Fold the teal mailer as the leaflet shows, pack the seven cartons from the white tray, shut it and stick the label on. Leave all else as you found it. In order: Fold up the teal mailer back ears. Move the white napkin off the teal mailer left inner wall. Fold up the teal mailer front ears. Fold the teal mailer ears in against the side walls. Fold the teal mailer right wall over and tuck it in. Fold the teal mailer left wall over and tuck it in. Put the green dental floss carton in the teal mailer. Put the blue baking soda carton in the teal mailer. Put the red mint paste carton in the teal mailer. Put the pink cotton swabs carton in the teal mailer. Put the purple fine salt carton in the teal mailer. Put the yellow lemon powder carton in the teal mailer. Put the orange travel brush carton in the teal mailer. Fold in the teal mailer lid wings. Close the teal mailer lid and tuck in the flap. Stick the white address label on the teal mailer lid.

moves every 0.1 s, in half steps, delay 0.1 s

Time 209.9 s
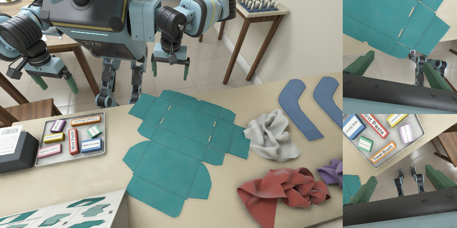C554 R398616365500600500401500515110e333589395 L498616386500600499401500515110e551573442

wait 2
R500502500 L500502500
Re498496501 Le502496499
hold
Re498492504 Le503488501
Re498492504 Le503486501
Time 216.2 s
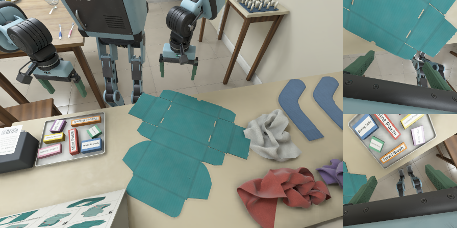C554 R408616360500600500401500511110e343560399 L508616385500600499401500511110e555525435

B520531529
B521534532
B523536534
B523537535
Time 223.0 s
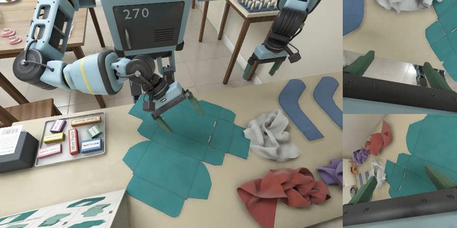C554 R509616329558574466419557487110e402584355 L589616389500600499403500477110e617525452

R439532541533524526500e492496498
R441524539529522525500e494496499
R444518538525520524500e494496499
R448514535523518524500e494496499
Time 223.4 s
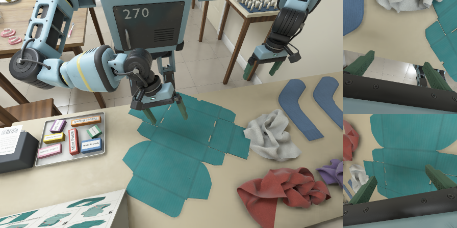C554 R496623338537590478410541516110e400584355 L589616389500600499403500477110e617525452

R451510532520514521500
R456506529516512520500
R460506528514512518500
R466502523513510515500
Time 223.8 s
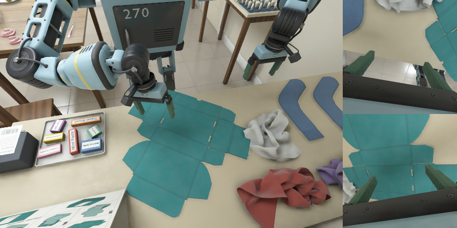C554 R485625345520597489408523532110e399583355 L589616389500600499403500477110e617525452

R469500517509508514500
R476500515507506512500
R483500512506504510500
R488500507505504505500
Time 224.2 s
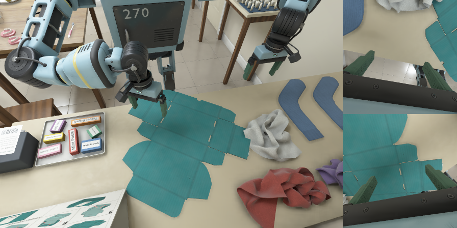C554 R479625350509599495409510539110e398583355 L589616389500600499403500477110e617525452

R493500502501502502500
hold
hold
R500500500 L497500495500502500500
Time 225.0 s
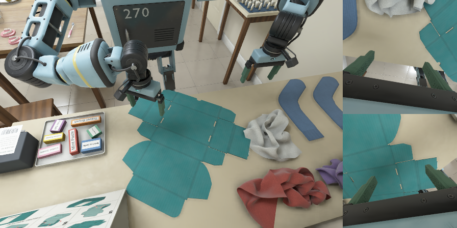C554 R477625351507600497409507541110e398583355 L584617382500600500401500484110e614520439

L437512413499524504500
L438512413499524504500
Re500500500 L437512409499526504500e460532416
L438512409499524504500e461542423
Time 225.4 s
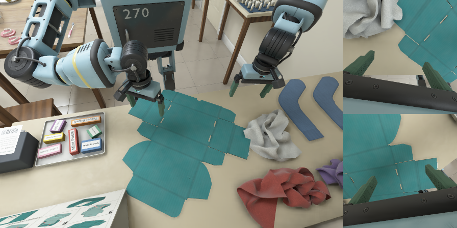C554 R477625351507600497409507541110e398583355 L570620362498600500400498503110e603519416

L437514411500524502500e452536425
L439512413500524502500e455550432
L446510423500522502500e476582453
L459508439500516502500e492600473
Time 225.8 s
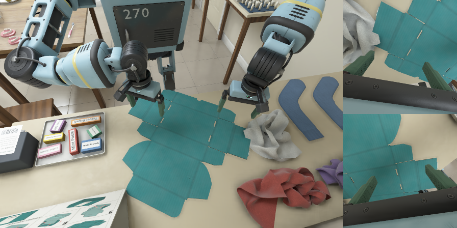C554 R477625351507600497409507541110e398583355 L556622343496600502402496522110e594529399

L480506464498508501500e498572489
Le500530498
hold
L502500500500500500500
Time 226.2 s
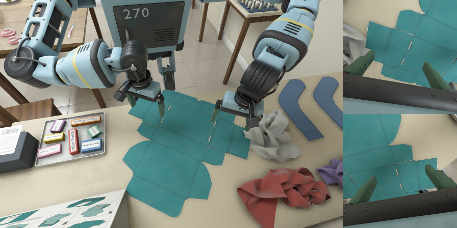C554 R477625351507600497409507541110e398582355 L550624335495600502405494529110e592543395

hold
hold
hold
hold
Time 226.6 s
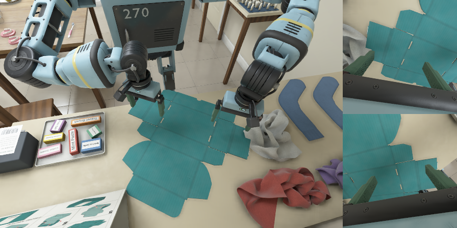C554 R477625351507600497409507541110e398582355 L550624335495600502405494529110e592544396

L502500499498502500500
L505500497497502497500
L507500496497502497500
L510500494495502497500
L512500493493504494500
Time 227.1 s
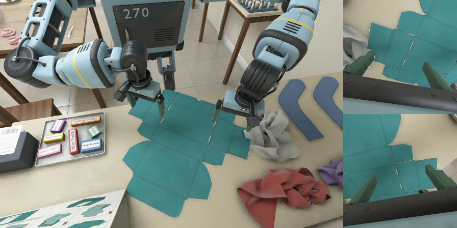C554 R477625351507600497409507541110e398582355 L551624334496600500405496531110e593543396

L513500491491506494500
L514500491489506493500
L517500490487508493500
L518498486488508491500
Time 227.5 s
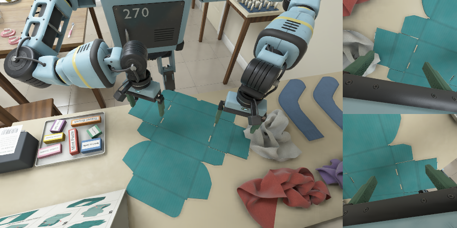C554 R477625351507600497409507541110e398582355 L554624332500600494406502534110e594542397

L520496484486510490500
L520494484484512490500
L520494484484512490500
L521492482482514490500
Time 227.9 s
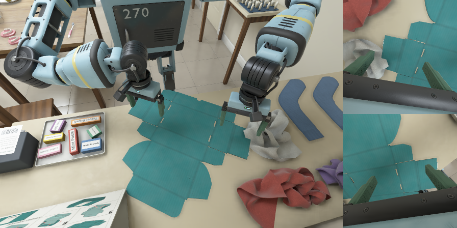C554 R477625351507600497409507541110e398582355 L558623329506598483409513540110e595541398

L519490482480516489500
L519488482480516489500
L517486481480518487500
L513484480479520487500
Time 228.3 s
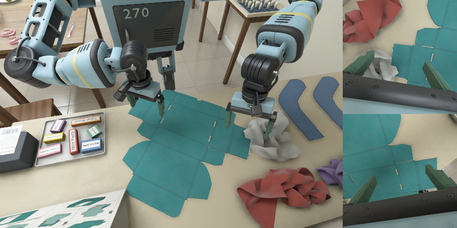C554 R477625351507600497409507541110e398582355 L562621325511594468416526547110e598539401

L510482482478522489500
L510482484478524489500
L508482485479526487500
L503482488479526487500e512490517
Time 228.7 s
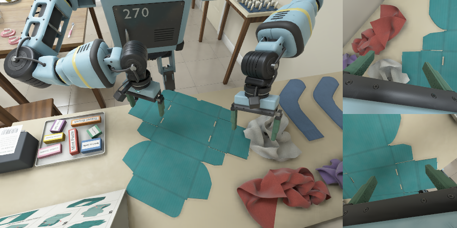C554 R477625351507600497409507541110e398582355 L565617321513586451428542555110e600538404

L500482490479526487500e512488517
L499482494479528487500e514490520
L500486500481530485500e515494522
L500486502481530485500e517494525
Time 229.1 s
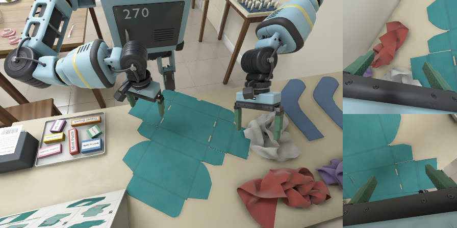C554 R477626351507600497409507541110e398583355 L565614319510576436445558560110e603536408

L502494507483530486500e513494522
L507498512483528486500e515496524
L514496518483526484500e519496531
L525502526487526485500e522498538
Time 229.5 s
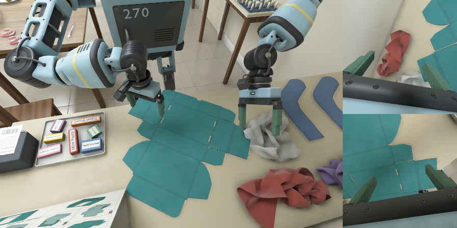C554 R477625351507600497409507541110e398582355 L566611321503566425466571561110e606534413

L540498532489522487500e525494549
L556494540488516491500e530492565
L570490552488508497500e534494582
L573476555487502503500e533496594
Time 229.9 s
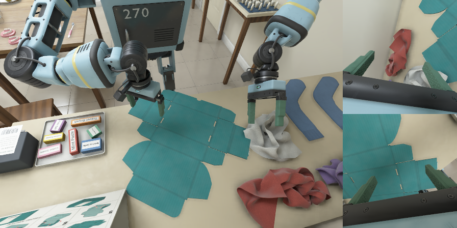C554 R477625351507600497409507541110e398583355 L574611328496558419483580558110e612533424

L561470556487498511500e531506604
L545464552487494520500e523516600
L528466548488494524500e518524597
L512470544488496526500e513538592
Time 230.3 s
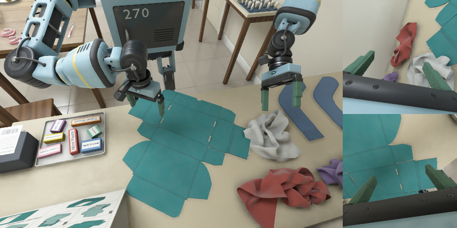C554 R477625351507600497409508541110e398582355 L588605339493550413476583550110e618534445

L498470541485498529500e508550588
L485474538483500529500e500562584
L478476530481502526500e494574575
L476480523482500524500e486582567
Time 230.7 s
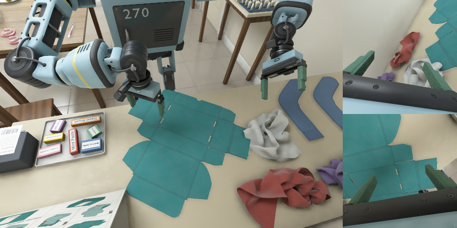C554 R477625351507600497409507541110e398583355 L588599349486538409458581541110e620544465

L480486516481498520500e481592553
L486488505480494516500e476598541
L500500500484490508500e470600532
L514514495487484501500e464600522
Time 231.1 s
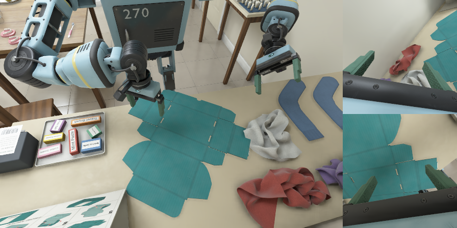C554 R477625351507600497409507541110e398583355 L584595352483522404446579528110e616563476

L521524491493480496500e462592513
L523532491498480493500e461582507
L522540493504482491500e462574503
L520544493511484490500e463566499
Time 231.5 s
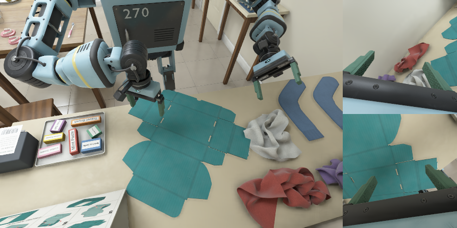C554 R477625351507600497409507541110e398582355 L588600351496516401444581516110e608583480

L516544492513486491500e463562493
L510544492514490493500e459560490
L504544491516494494500e458558488
L498538489515496495500e457554482
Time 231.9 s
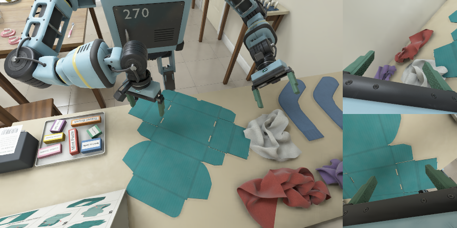C554 R477625351507600497409507541110e398583355 L592610349507525403447583518110e600597479

L491538486517500498500e457552475
L482536481518506500500e456552467
L467530474519512507500e454550458
L447528465519520515500e452550443
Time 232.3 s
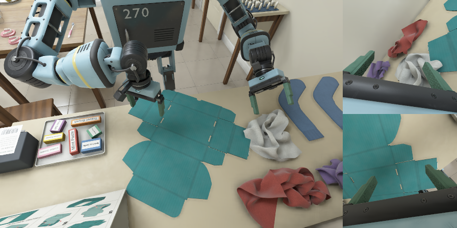C554 R477625351507600497409507541110e398583355 L590618346507536407449581528110e591608473

L420520454517526523500e454544427
L398516447517530531500e461534415
L386508444520530536500e473518407
L383508449523526534500e487502410
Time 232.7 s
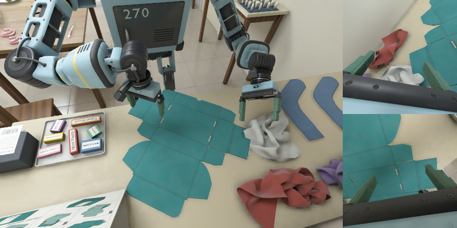C554 R477625351507600497409507541110e398583355 L574623336484548414443567548110e581618458

L389508457527520531500e494492414
L397510465532516528500e499484418
L406512471533512524500e502478422
L416514480535510519500e503474427
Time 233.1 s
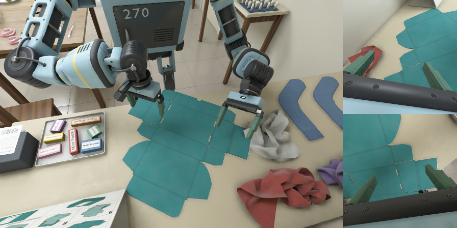C554 R477625351507600497409507541110e398583355 L549624327458557429439541568110e578617439

L427512487536508513500e505470429
L436510491537504509500e504466431
L446512493536502504500e503464437
L458512496535500500500e502464441
